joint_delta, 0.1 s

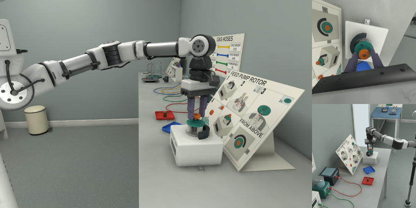R joints 10 104 87 85 76 94 28, 579 -452 155, 0 1 -100, -84 54 1, 38. Torso joints 629. Camera 4 -609 382, 83 46 -31, 48 -88 1

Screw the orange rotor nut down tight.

R501517519499483485229500
